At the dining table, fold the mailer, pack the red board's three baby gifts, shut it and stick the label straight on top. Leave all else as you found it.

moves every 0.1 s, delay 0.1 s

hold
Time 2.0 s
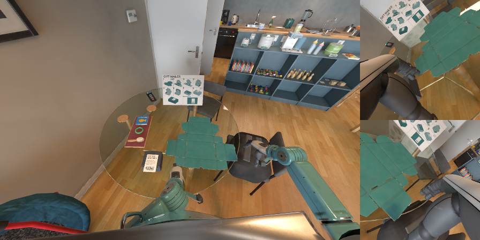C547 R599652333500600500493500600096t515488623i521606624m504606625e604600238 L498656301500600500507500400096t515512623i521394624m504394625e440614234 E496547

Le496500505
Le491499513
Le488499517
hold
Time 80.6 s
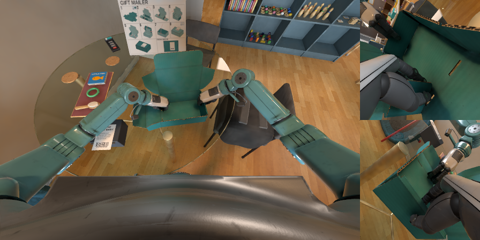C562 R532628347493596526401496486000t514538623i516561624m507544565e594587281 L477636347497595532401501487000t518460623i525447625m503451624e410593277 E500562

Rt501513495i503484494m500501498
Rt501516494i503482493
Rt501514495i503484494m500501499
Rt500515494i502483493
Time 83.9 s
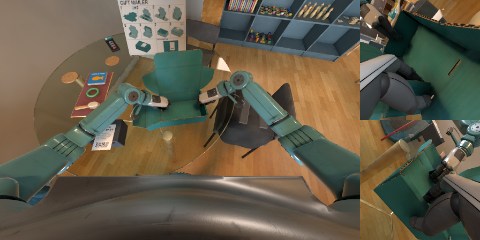C562 R531630347495596526401498486003t514534623i517559624m507546563e593588281 L477637347497595531401501487007t516464623i521443624m504441624e410593277 E500562

R501502500t503520492i502481492m500499504
Rt503522491i504477490m499501498 Lt500501500
R500504500t503523491m500500497 Lt500501500i501497501
R501504500499500503500m500500497
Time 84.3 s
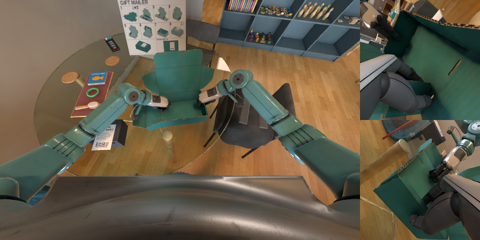C562 R531629347496596526401499487000t515537623i516555623m506545567e593588281 L477637347497595531401501487009t516465624i520442624m504440625e410593277 E500562

R502503500498500507500m500500497 Lt500502500
R502503500498500509500m500500497 Lm500499500
R502503500498499509500m500501498
R502503500
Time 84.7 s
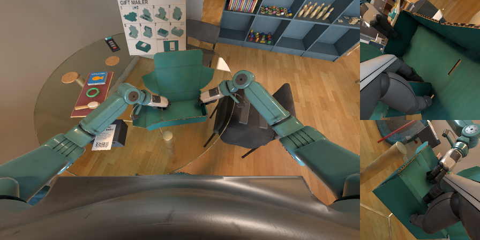C562 R532629347486596525401489487000t515538623i516556623m507544564e594589279 L477637347497595531401501487011t516467624i521442624m504439625e410593277 E500562

R501503500499500502500 Lt500499500
Lt500498500i500498501m500501500
R500503500t502521491i504479490 Li500499501
hold
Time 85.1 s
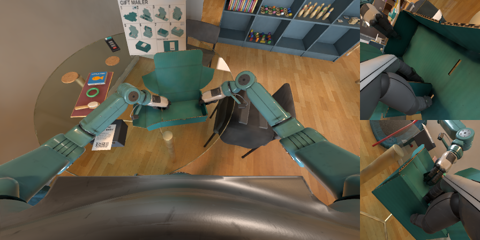C562 R532629347483596524402486487000t514539623i516557623m507545563e594589279 L477637347497595531401501487010t516466624i521442624m504439625e410593277 E500562

Li500498501
Lt499500500
R500504500500500499500 Lt500501500m500499500
R499506500500500496500 Lt500501500i501497501
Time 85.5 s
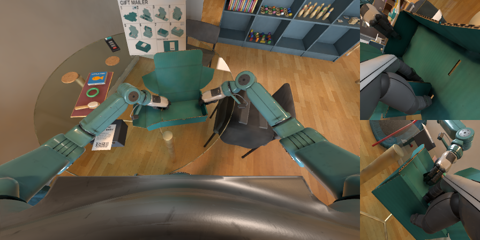C562 R532629347483596524402486487000t514539623i517557624m507545563e594589279 L477637347497595531401501487010t515466624i520442624m504440625e410593277 E500562

R499509500501500493500
R499512500501499492500
R499515500500499494500
R499517500499500496500t504521490i503480491
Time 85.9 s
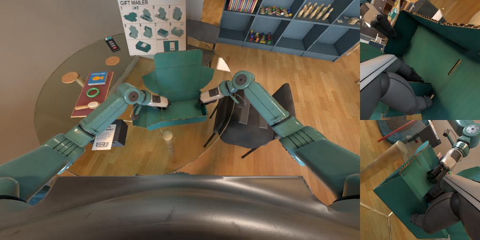C562 R532630348491596526401494486000t514539623i517556623m507545563e593588281 L477637348497595532401501487011t515466624i521442624m504439625e410593277 E500562

R500519500t503519492i502483493
Rt503513495i501488496
Rt502510497i501492497
R500518499t502507498i501495498m500499501
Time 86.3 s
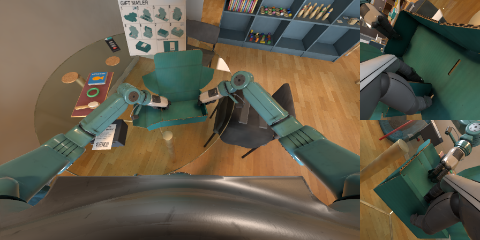C562 R532630348492596527401496487000t515537623i516556623m507546561e593588281 L477637348497595532401501487011t515467624i521442624m504439625e410593277 E500562

R500518499t501506498i500497499
Rt501505499i500499500
R501517499i500500501
Lt500501500
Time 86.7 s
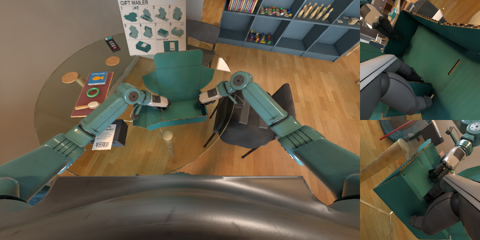C562 R531631348492596527401496487001t515535624i516556623m507546559e593588281 L477637348497595532401501487011t515467624i521442624m504439625e410593277 E500562

Rt501506499
Rt501505499i500501500m500499504
Rt501503499i500503500m500499505 Lt500499500
Rt501502499m500500502 Lt500498500i500499501m500501500
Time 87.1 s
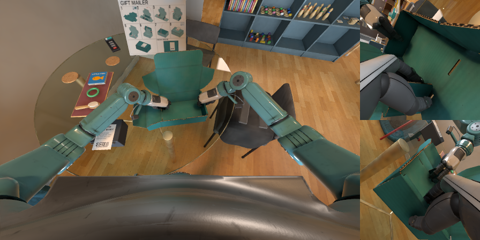C562 R531631348492596527401496487003t515534624i516557624m507545559e593588281 L477637348497595532401501487012t515467624i521442624m504439625e410593277 E500562

Rt500501500i500500501
R501517498t500499500i500499500m500500501
Rt500499500i500499500m500500501 Li501498501
R502517498
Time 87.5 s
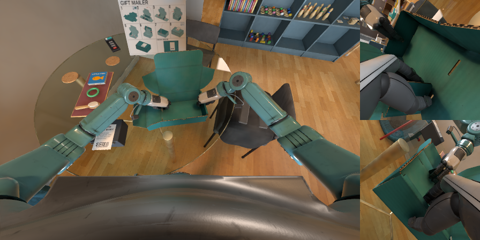C562 R530631348492596527401496487006t515531624i516558624m507545558e592589281 L477637348497595532401501487010t515466624i520442624m504440625e410593277 E500562

Ri500501500m500500502 Lt500501500m500499500
Rt500501500
Rm500500503
Rm500500504 Li500497501
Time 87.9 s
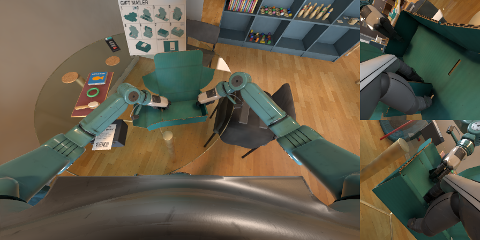C562 R530631348492596527401496486007t514530625i516559624m506545557e592589281 L477637348497595532401501487011t515467624i521442625m504439625e410593277 E500562

Rt501502499
Rm501500505
R504515498t501503499m501500506
R505509498498500500500
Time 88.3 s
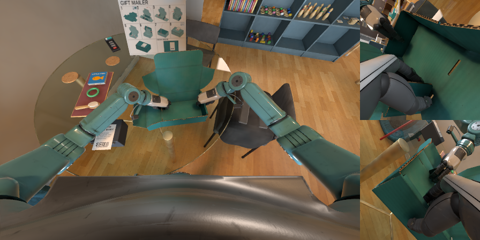C562 R530631348492596527401496486007t515530624i516559624m507545557e592589281 L477637348497595532401501487012t515467624i520442624m504439625e410593277 E500562

R505503498498500502500m500500507
R505499499498500508500m500500507
R505496499497500513500t500499500m500501506
R505494500497500516500m500501504
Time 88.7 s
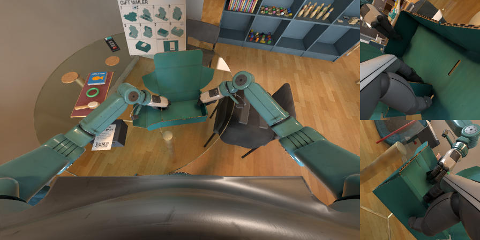C562 R531629347485596524402488487005t515532624i516559624m507545564e593589280 L477637347497595531401501487011t515467624i520442624m504439625e410593277 E500562

R504494501498500517500t500501501i499501501m499500513
R503497502498500514500t500503501i499502501m499498509
R502500501498500510500t500504500
R501501501499500506500t500505500
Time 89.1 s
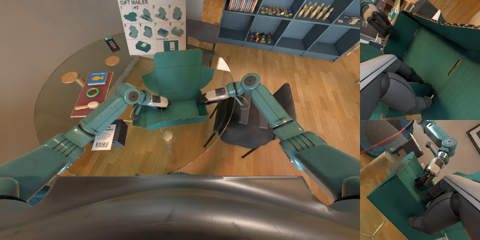C562 R532627347464591521407466487006t515534624i515564626m506544575e593591277 L477637347497595531401501487011t515467624i520442624m504439625e410593277 E500562

R501502501500500502500t500501500i500497499
R500505501t501510497i502486496m500500498
R499507501t502520492i504476491m500500497
R499509501t503527488i505471487m500500497
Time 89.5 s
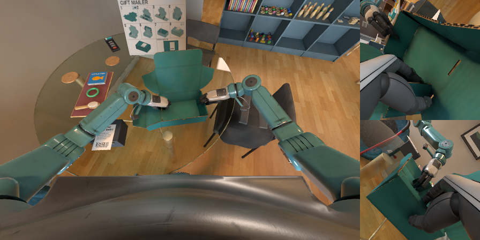C562 R532628347462590521408464487000t515537624i516560625m506544573e593591277 L477637347497595531401501487011t515467624i520442624m504439625e410593277 E500562

R499510500t503525489i505474488m500500497
Rm500500497
Rt503522490m500500497
R498508500m500500497
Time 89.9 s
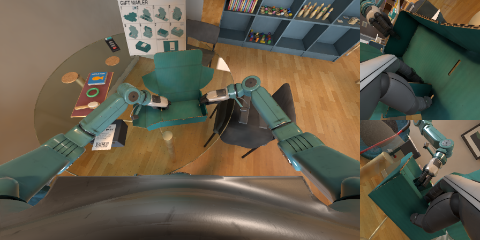C562 R532629348462590522408464487000t515540623i516558624m506544569e593591277 L477637347497595531401501487011t515467624i520442624m504439625e410593277 E500562

hold
Rm500500497
R497510500500500498500
R497512500500500496500m500500497
R497515500499499496500
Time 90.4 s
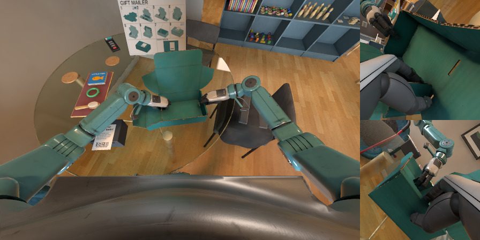C562 R532629348463590523407465487000t515540622i516558624m506544566e593591277 L477637348497595532401501487011t515467624i520442624m504439625e410593277 E500562

R497516500499499496500t502516493i503481492m500500498
R496516499t501505499i501493498m500500501e499501501
R496516499t500498501i500500499
Ri500499500
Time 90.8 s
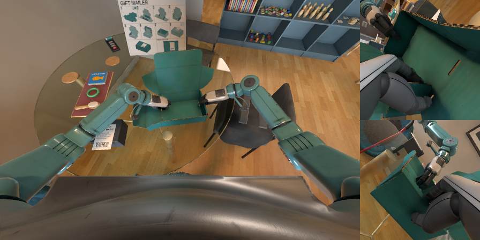C562 R532629348466591523406468487000t514541622i516559625m506545564e593591278 L477637348497595532401501487011t515467624i520442624m504439625e410593277 E500562

R497516499i500499500
R497516499
hold
Rt501502499m500500503
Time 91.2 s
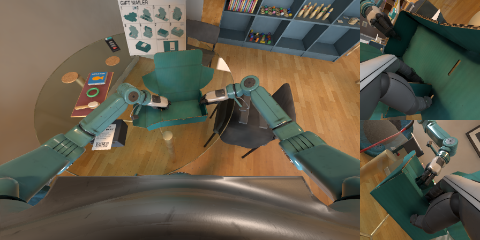C562 R532629348465591523406468486000t514538623i515561625m507545563e593591278 L477637348497595532401501487012t515467624i520442624m504439625e410593277 E500562

Ri500497499
Rm500500504 L498508500
R497511499498500496500 L499503500
R497506499499500493500m499500505 L499498499
R496502500500500490500 L497495495499498501500
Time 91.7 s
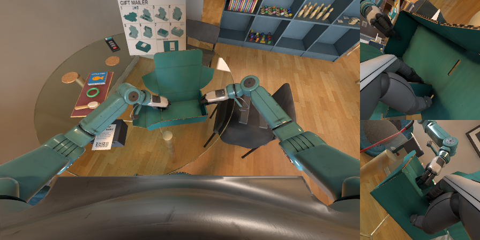C562 R532629348467592523406469487000t514538623i516561625m507544563e594590277 L477636347496595531401500487012t515467624i520441625m504439625e410593277 E500562

R496500499500500488500m499500505 L493494492500495500500
R496500499501500488500t501503499i501497499 L494497494t500501500
R497501499501500488500 L498500498
R499502500501500492500
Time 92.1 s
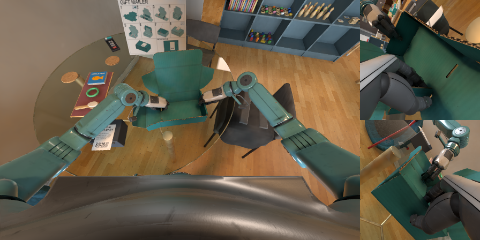C562 R532629347482595524402485486000t515538623i516560625m506544567e595588279 L475634344495595531401500483013t515467624i521439625m504439625e408593274 E500562

hold
Rm501501501
Ri500497498 Lt500498500i500503500m500503500
Rm500501500 Lt500496500i500505500m500505500
Rt501503499i500496499 Lt500496500i500506500m500505500
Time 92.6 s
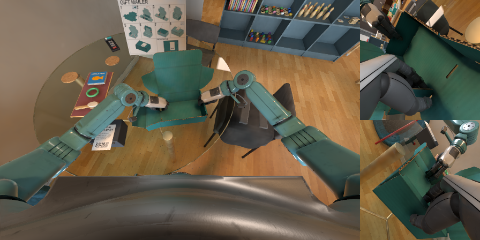C562 R532629347486596525401490486000t515538622i516561624m507544567e595588280 L475635344495595531401500483011t515467624i521441626m504440625e408593274 E500562

Rt501498501i499500500m500499508 Lt500496500i500506500m500505500
Rt500501500i500497499m500499505 Lt500496500i500506500m500505500
Rt500504499i501494498m500500501 Lt500496500m500505500
Rt500504499i501494499m500500497 Lt500500499m500501500
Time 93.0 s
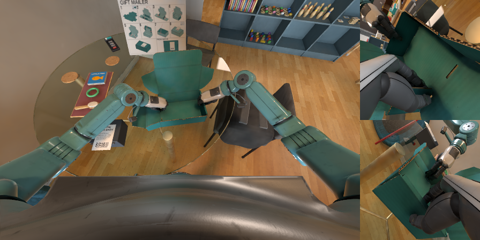C562 R532628347486596525401489486000t516538623i516561624m507543570e595588280 L475635344495595531401500483001t515463624i521447626m504447626e408593274 E500562

Ri501496499m500500497 L500502500t501490496i500508496m500503498
Rt500502500m500500497 L500503500t502479491i499514493m501506496
Rt500501500i500498500 L500503499t503472487i498517491m501508495
Ri500499500m500501499 L500503499
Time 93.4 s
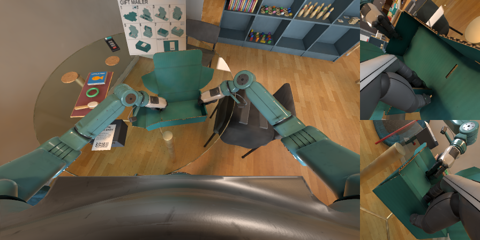C562 R532629347486596525401490486000t515538623i516560624m507544566e595588280 L475635344495595531401500483000t515462623i521449625m505448625e408593274 E500562

R500502500t501500500 L500506499t504474488
Ri499500500m500500501 L500508499
Rt500499500m500499503 L500509499
Rt500498501i500501501m500499504 L500508500
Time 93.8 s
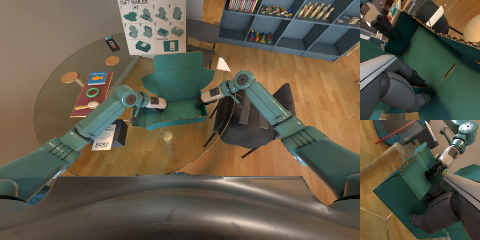C562 R532629347487596525401490486000t516538623i516561625m507544565e594588280 L475636344495595531402501483000t516461623i523450625m505449624e408593274 E500562

R500502500m500500504 L499508500
Rm500500504
Rt500499500m500500504
Rt500496500
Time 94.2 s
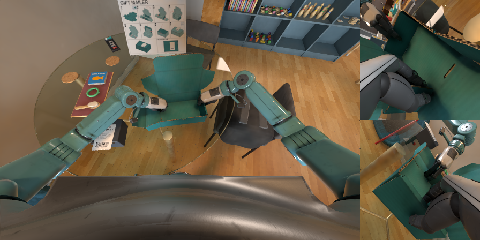C562 R531629347486596525401489486003t515536624i515563626m507543568e594588280 L475636345495595531402501483000t516462623i523450625m505449624e408593274 E500562

Rt500502500m499501506
R499504501t500504500
R498506500t500504500 Lm500506497
R498509500499500499500t500504500m500501504
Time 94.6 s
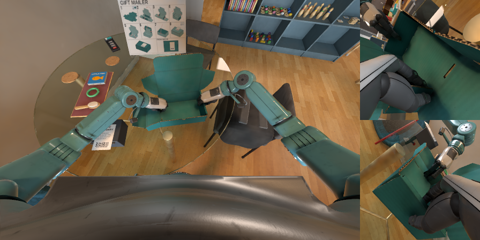C562 R531629347486596525402489486001t515537624i516563626m506543570e594588280 L475636345495595531402501483000t516462623i523450625m505449624e408593274 E500562

R498513500499500498500t500504499i500493498
R498515500t501514494i502483494m500501502
R499518500499499498500m500501501
R499518499t501505499i501496499m500500502
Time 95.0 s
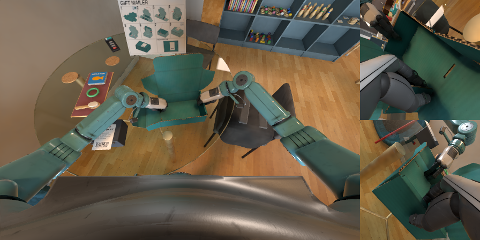C562 R531629348487596526401490487000t515537624i516560625m506543567e594588281 L475636345495595532402501483000t516461623i523450625m505449624e408593274 E500562

R500518499t500499501i500505501m500500503
R500519499t500498501i500506501m500500503
R500518499t500499500m500500503
Rm500500505
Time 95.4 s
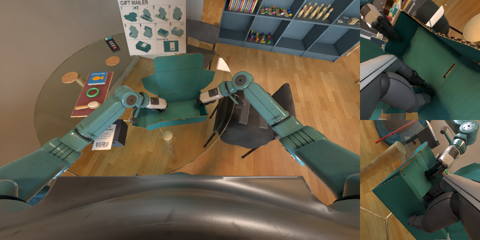C562 R530630348487596526401490486006t515533625i516564626m507544563e593588281 L475636345495595532402501483000t516461623i523450625m505449624e408593274 E500562

Ri500499500
Rt500502499m500499507
Rm500499508 Lt504473488i496517492m500505498
Rt500501499i499501500m500499509
R501512498499500497500t500500499m500499510
R501507498499500495500m500499511
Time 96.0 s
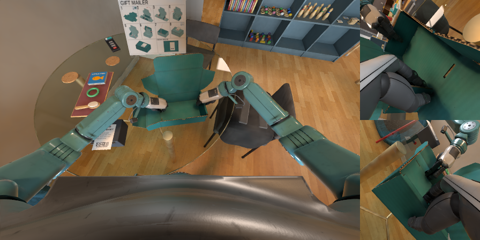C562 R530630348487596526401491486008t515532625i515565626m507544563e594588281 L475636345495595532402501483000t516461623i522450625m505449624e408593274 E500562

R500505499499500494500i500501500m499500511
R499503499499500493500t500502500i500495499m499501513
Rt500503501i501493500m500501509
R499505500m500502505
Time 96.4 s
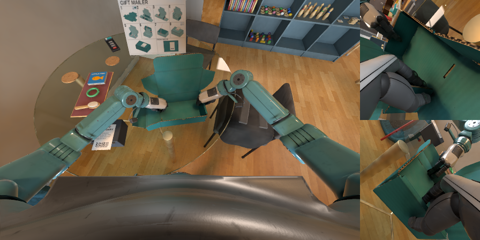C562 R531629348495596526401499486005t515533624i515564625m506542571e594587282 L475636344495595531402501483000t516462624i522450625m505449624e408593274 E500562

Rt500504500i501495500
R500505500t500505499i500500499
R501505500499500503500i500493498
R502505500499500507500t501515495i502482494m500501501
